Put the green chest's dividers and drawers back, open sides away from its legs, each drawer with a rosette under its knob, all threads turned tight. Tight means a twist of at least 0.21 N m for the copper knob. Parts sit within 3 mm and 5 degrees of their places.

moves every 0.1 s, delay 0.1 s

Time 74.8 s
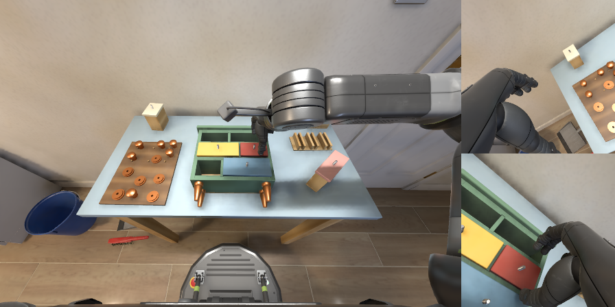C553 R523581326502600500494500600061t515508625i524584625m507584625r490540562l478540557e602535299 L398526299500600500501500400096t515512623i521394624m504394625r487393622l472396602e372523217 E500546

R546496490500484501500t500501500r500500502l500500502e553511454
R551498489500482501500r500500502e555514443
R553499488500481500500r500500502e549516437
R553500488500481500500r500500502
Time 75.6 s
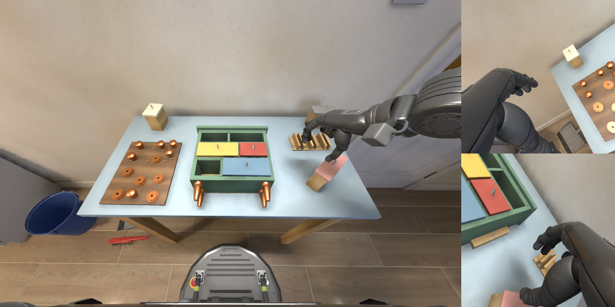C553 R563580318500600500448500585060t515509625i524584625m507584625r490540566l479539559e637546254 L398526299500600500501500400096t515512623i521394624m504394625r487393622l472396602e371523218 E500546

R537505493500486500500
R525510495500490500500
R513515498
R505516500
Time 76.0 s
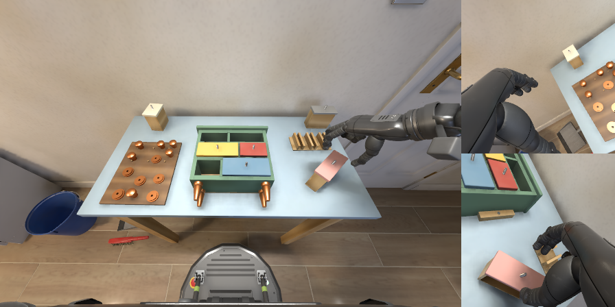C553 R577583315499600501434499575060t515509625i524584625m507584625r490540566l479539559e640550238 L398526299500600500501500400096t515512623i521394624m504394625r487393622l472396602e371523218 E500546

R501512501
hold
R500500500500499500500
hold
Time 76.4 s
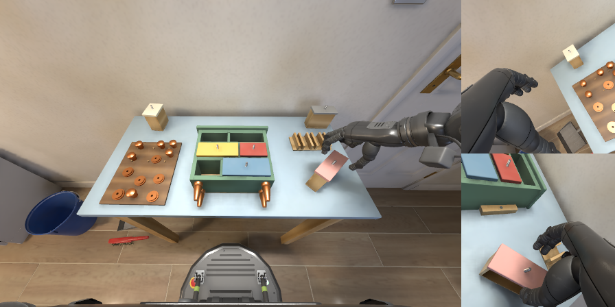C553 R577587315500600501434499575060t515509625i524584625m507584625r490540566l479539559e641550236 L398526299500600500501500400096t515512623i521394624m504394625r487393622l472396602e371523218 E500546

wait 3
R500500501
R499500502
hold
hold
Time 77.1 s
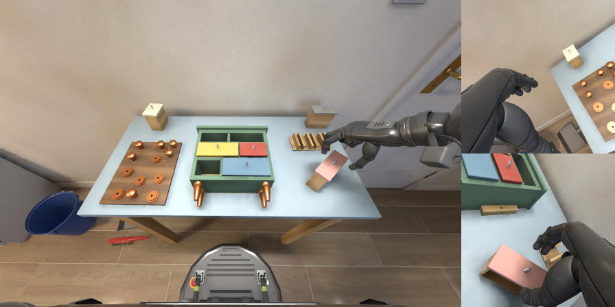C553 R577587315500600501433499574060t515509625i524584625m507584625r490540566l479539559e641550237 L398526299500600500501500400096t515512623i521394624m504394625r487393622l472396602e371523218 E500546

hold
R500507500499501500500
R501515500
R501520500
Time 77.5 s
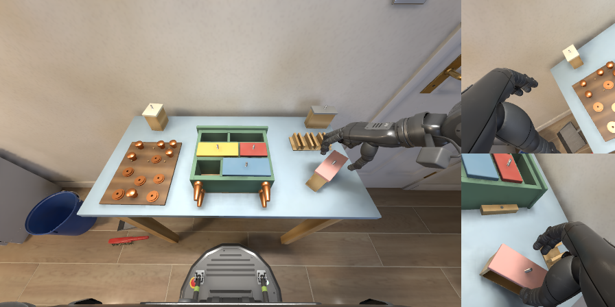C553 R577589315500600500434500575060t515509625i524584625m507584625r490540566l479539559e641550237 L398526299500600500501500400096t515512623i521394624m504394625r487393622l472396602e371523218 E500546

R500519500
R500512500
hold
hold
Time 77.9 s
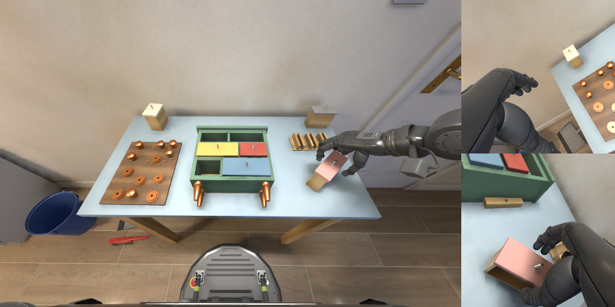C553 R577595315500600500434500575060t515509625i524584625m507584625r490540566l479539559e641551236 L398526299500600500501500400096t515512623i521394624m504394625r487393622l472396602e371523218 E500546

hold
Rt500504500i500495500m500495500
hold
Rt500504500i500495500m500495500
Rt500504500i500495500m500495500
Rt500504500i500495500m500495500
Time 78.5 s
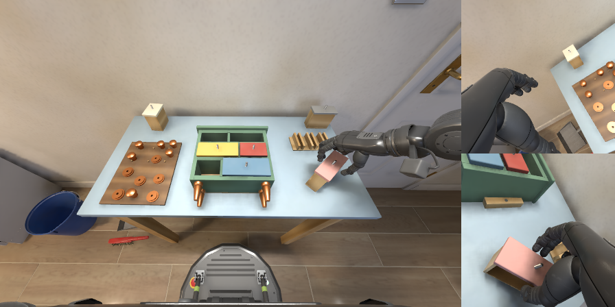C553 R577595315500600500434500575052t515513625i524579625m507580625r490540566l479539559e641551236 L398526299500600500501500400096t515512623i521394624m504394625r487393622l472396602e371523218 E500546

Rt500504500i500495500m500495500
Rt500504500i500495500m500495500
Rt500500499i500499500m499500500
Rt500508499i500497499m500497499r500501499
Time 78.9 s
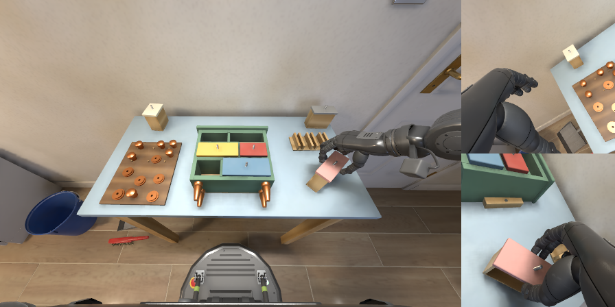C553 R577595315500600500434500575043t515515625i524574626m507574625r490540566l479539559e641551236 L398526299500600500501500400096t515512623i521394624m504394625r487393622l472396602e371523218 E500546

Rt501517497i499493498m500494498r500500497l500500498
Rt502523496i499490498m500490497l501500497
Rt502521496i499490498r500500497
R500494501t502522496i499488498m499489497r500500497l501501497
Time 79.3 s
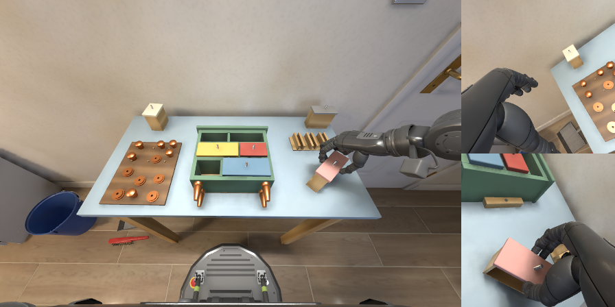C553 R577595315500600500434500575041t515518624i524574625m507574625r490540563l479539557e641551236 L398526299500600500501500400096t515512623i521394624m504394625r487393622l472396602e371523218 E500546

R499485501500499499500r500500497
R497475502500496499500r500500497l500500498
R493467504500492500500r500500497l500500498
R487464506500486501500
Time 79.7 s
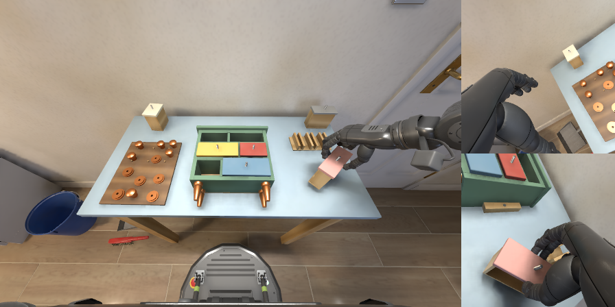C553 R577588315501600500431500573041t515518624i524573625m506573625r490540560l479539554e641550237 L398526299500600500501500400096t515512623i521394624m504394625r487393622l472396602e371523218 E500546

R481465509499479500500
R473469513499470500500t501522495r500501498l500501498e491487547
R466473516500462500500e485485556
R459476519500454500500e476484566
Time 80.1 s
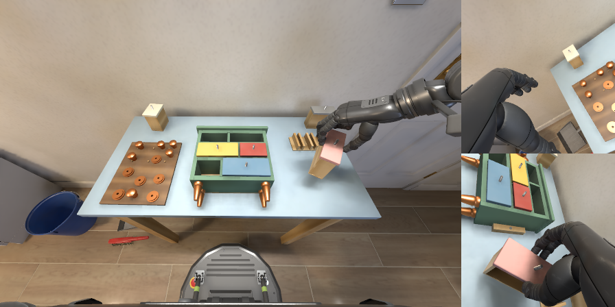C553 R568575319500600499411500545041t515518624i524573625m506573625r490540557l479540552e638548251 L398526300500600500501500400096t515512623i521394624m504394625r487393622l472396602e371524218 E500546

R453481521500447500500r499502499l500501499e463485576
R449483523500443500500
R446488523500440500500
R445492523500439500500
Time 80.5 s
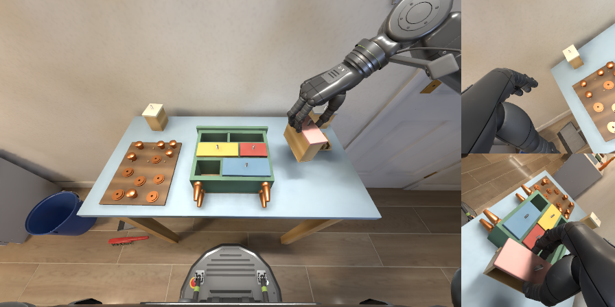C553 R548567327501600500404501472041t515518624i524573625m506573625r490542556l478541551e623541280 L398526299500600500501500400096t515512623i521394624m504394625r487393622l472396602e371523218 E500546

R444493523500438501500e409491565
R451495520500446501500e413490547
R465497514500460500500e432488527
R476498509500471500500e450474510
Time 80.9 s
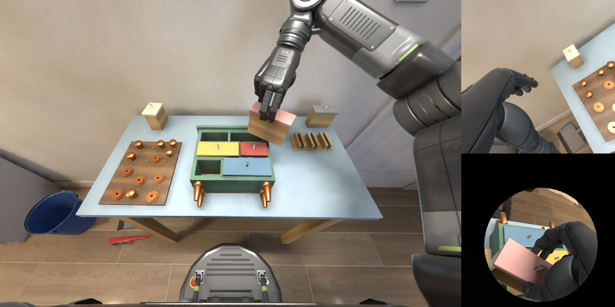C553 R528564335500600499453499412040t515518624i524573625m506573625r490542556l478541551e590538305 L398526299500600500501500400096t515512623i521394624m504394625r487393622l472396602e372523217 E500546

R481499507501475500500e454458502
R482498508501478500500e452453495 Le499501500
R484501507501481500500e451461493
R486503506501483500500e451468491
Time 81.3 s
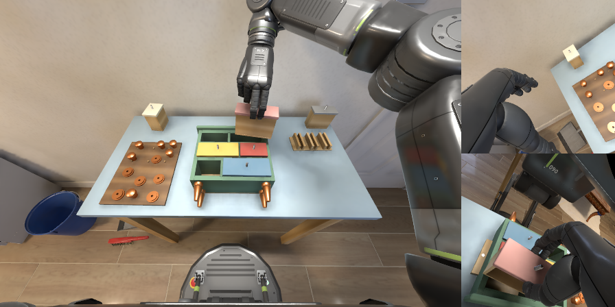C553 R519565339501600499485499401041t515518624i524573625m506573625r490542556l478541551e569524307 L398526299500600500501500400096t515512623i521394624m504394625r487393622l472396602e372523217 E500546

R491507504501488501500e466482494
R497512502501494501500e487499500
R501513500500498500500e498508504
hold
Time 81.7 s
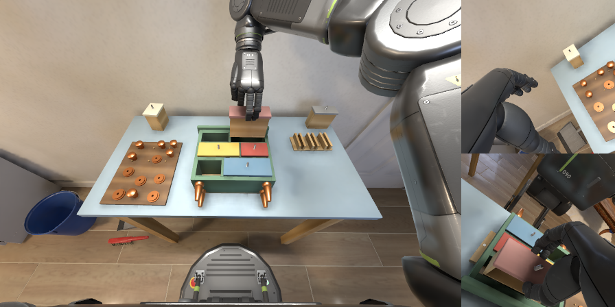C553 R516568341500600500500500400041t515518624i524573625m506573625r490542556l478541551e557516305 L398526299500600500501500400096t515512623i521394624m504394625r487393622l472396602e372523217 E500546

hold
hold
hold
hold
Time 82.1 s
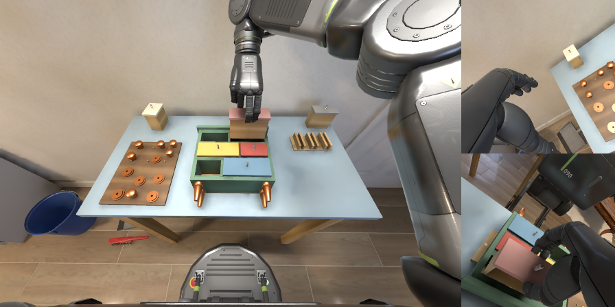C553 R515569340501600499500499400041t515518624i524573625m506573625r490542556l478541551e556518305 L398526299500600500501500400096t515512623i521394624m504394625r487393622l472396602e372523217 E500546

R502499499
R503499498
hold
R502498498
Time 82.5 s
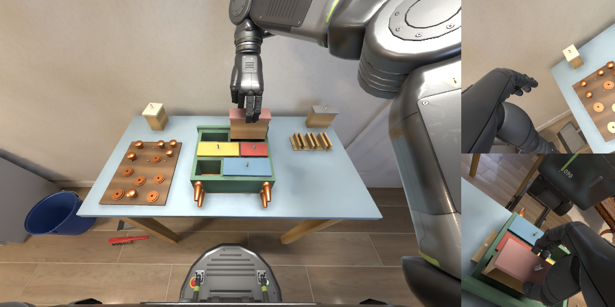C553 R516569340501600499500499400041t515518624i524573625m506574625r490542556l478541551e557518305 L398526299500600500501500400096t515512623i521394624m504394625r487393622l472396602e372523217 E500546

hold
hold
R501500499
R501503498
R501506497501500500500
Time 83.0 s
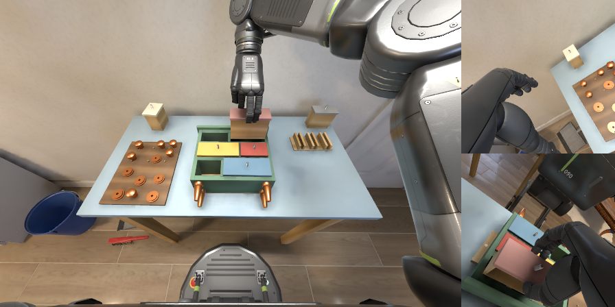C553 R516569340500600499500499400041t515518624i524573625m506573625r490542556l478541551e557517305 L398526299500600500501500400096t515512623i521394624m504394625r487393622l472396602e372523217 E500546

R501508497e506506503
R501508498e506509504
R501506499
hold
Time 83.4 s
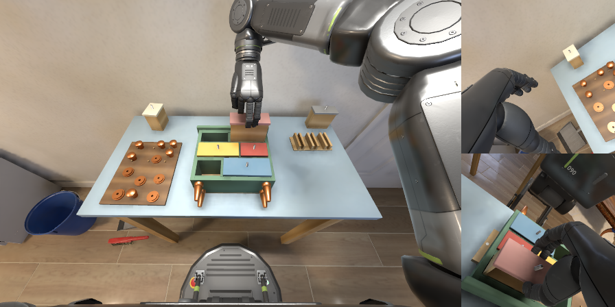C553 R516573340501600500500500400041t515518624i524573625m506573625r490542556l478541551e560520306 L398526299500600500501500400096t515512623i521394624m504394625r487393622l472396602e372523217 E500546

hold
hold
hold
R501510499
R501522499e507517506
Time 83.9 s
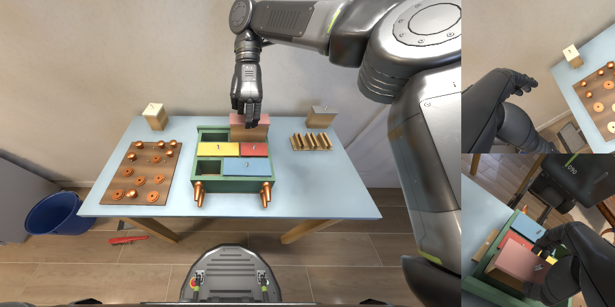C553 R516574340501600500500500400041t515518624i524573625m506573625r490542556l478541551e560520306 L398526299500600500501500400096t515512623i521394624m504394625r487393622l472396602e372523217 E500546

R501530499e509525508
R501530499e507523507
R501524499e503517505
R501513499
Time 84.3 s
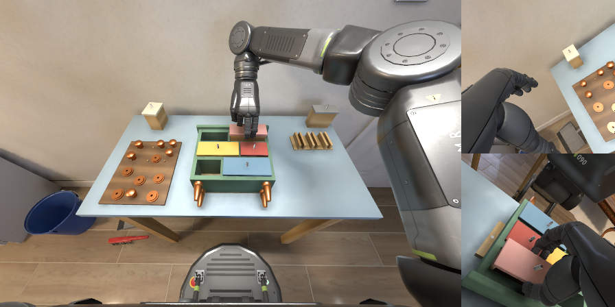C553 R516586339501600500500500400041t515518624i524573625m506573625r490542556l478541551e562528309 L398526299500600500501500400096t515512623i521394624m504394625r487393622l472396602e372523217 E500546

R501507499
hold
hold
hold
hold
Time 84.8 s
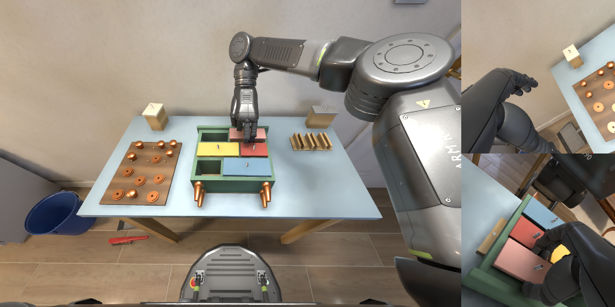C553 R516589340501600500500500400041t515518624i524573625m506574625r490542556l478541551e563531310 L398526299500600500501500400096t515512623i521394624m504394625r487393622l472396602e372523217 E500546

hold
Rt502517497i499491498m500492498r500501500
Rt501506499i499497499m500497499
Rt500499500i500501500m500501500r500499500
Rt500499500i500501500m500501500r500499500
Rt500498500i500501500m500502500
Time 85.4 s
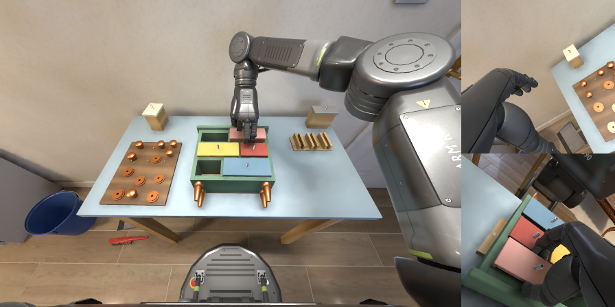C553 R516589340501600500500500400043t515517624i524575625m506575625r490542556l478541551e563531310 L398526299500600500501500400096t515512623i521394624m504394625r487393622l472396602e372523217 E500546

R501497499t500497500i500502500m500502500
R501491499t500494500i500506500m500505500r500500501l500499501
R502483499t500491500i500509500m500507500r500498503l500499503
R503476500500502501500t500495500i500507500r500499506
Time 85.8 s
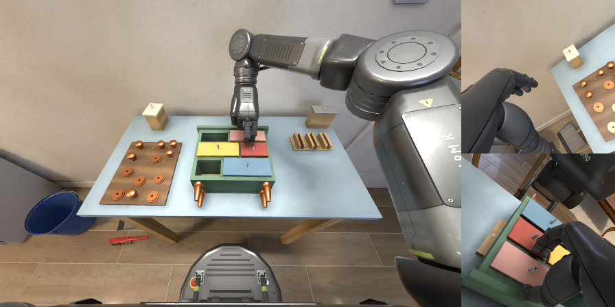C553 R516587340501600500500500400051t515513624i524579625m506579625r490542557l478541551e563530310 L398526299500600500501500400096t515512623i521394624m504394625r487393622l472396602e372523217 E500546

R506474501500506501500i500503500l501499506e504487496
R514479505500515500500t500501500r500500503l500500504
R523487510500525500500r500500502l500500503
R536494517500538500500r500500502l500500502
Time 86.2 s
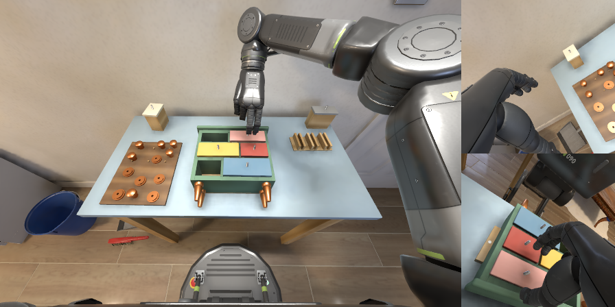C553 R519578341500600500485500401059t515509624i524584625m506583625r490540562l478540557e566526308 L398526299500600500501500400096t515512623i521394624m504394625r487393622l472396602e372523218 E500546

R545497521500548500500r500500502
R552499524500556500500r500500502e563511484
R552499524500558501500r500500502l501500501e566517478
R552499524500559501500e561512473
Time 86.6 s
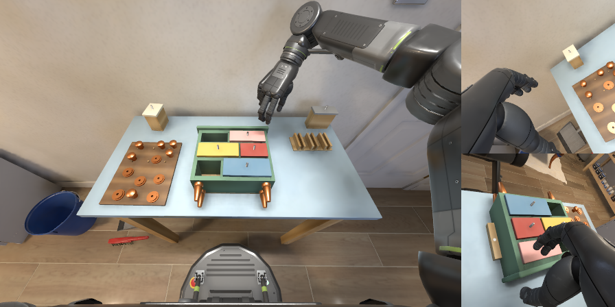C553 R537577351500600500425500434059t515510624i524584625m506583625r490540565l478540559e586528304 L398526299500600500501500400096t515512623i521394624m504394625r487393622l472396602e372523217 E500546

R552499524500559500500l501499501e553501469
R553497525500560500500e546495465
R553500524500560500500e540494464
R554499525501560500500e533492466
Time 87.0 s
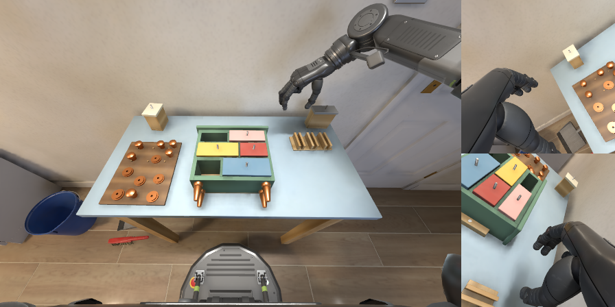C553 R558577361500600499401500512059t515510624i524584625m506583625r490540566l479539560e608530293 L398526299500600500501500400096t515512623i521394624m504394625r487393622l472396602e371523217 E500546

R553499525501559499500e522486471
R552500525500558499500e512482477
R551500524500558500500e504479484
R546500522500552500500e500487493
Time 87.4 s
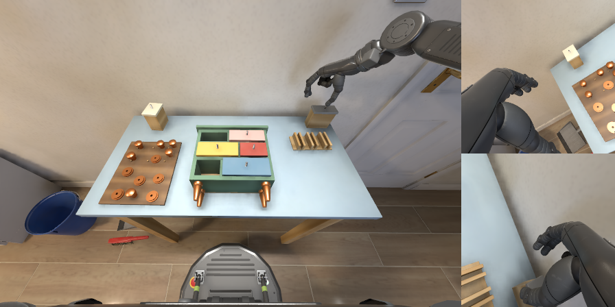C553 R579577372499600499442500582059t515510624i524584625m506583625r490540566l479539560e618525281 L398526299500600500501500400096t515512623i521394624m504394625r487393622l472396602e371523218 E500546

R538502518500543499500e498497501
R528510514500532498500e499506504
R518516510501521498500e500510506
R510521505500512499500e502514505
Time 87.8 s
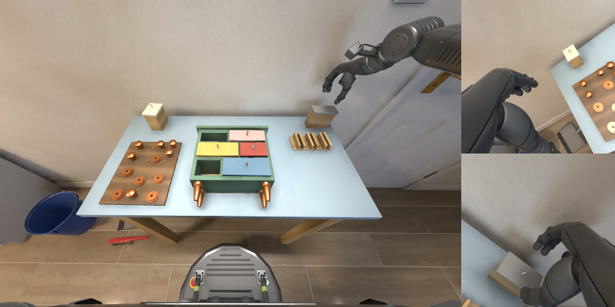C553 R594580379499600500494500600059t515510624i524584625m506583625r490540566l479539560e618524280 L398526299500600500501500400096t515512623i521394624m504394625r487393622l472396602e371523218 E500546

R504520502e503515503
R501513500500502499500
hold
hold
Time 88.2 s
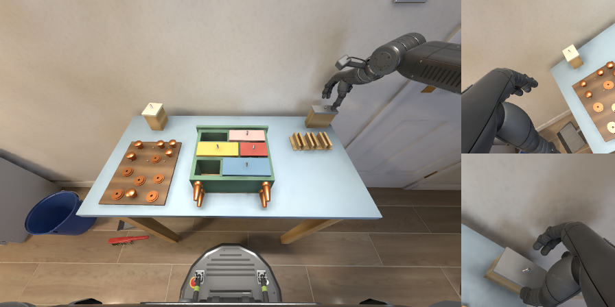C553 R595587380500600500502500600059t515510624i524584625m506583625r490540566l479539560e619529281 L398526299500600500501500400096t515512623i521394624m504394625r487393622l472396602e371523217 E500546

R500499499
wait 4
R499499500
hold
hold
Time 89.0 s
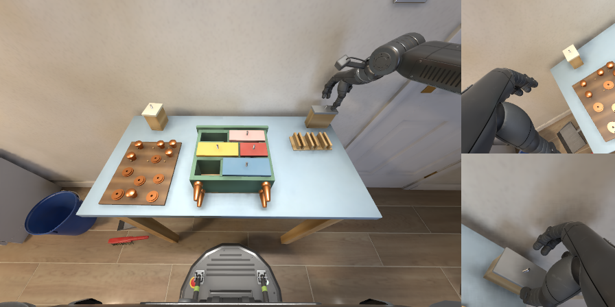C553 R595587380500600500502500600059t515510624i524584625m506583625r490540566l479539560e619529282 L398526299500600500501500400096t515512623i521394624m504394625r487393622l472396602e371523217 E500546

hold
R500507499500499500500e503509500
R500515498e504514502
R501521498
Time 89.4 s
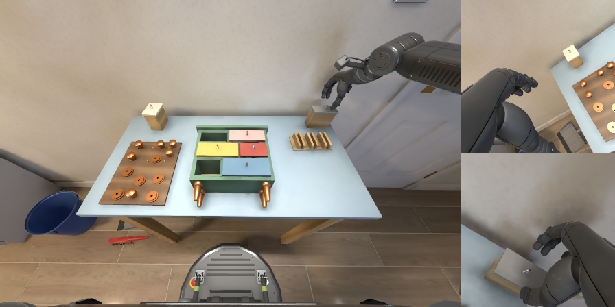C553 R595587381500600500502500600059t515510624i524584625m506583625r490540566l479539560e619529282 L398526299500600500501500400096t515512623i521394624m504394625r487393622l472396602e371523217 E500546

R501517499
R500511499
R500504500500499500500
hold
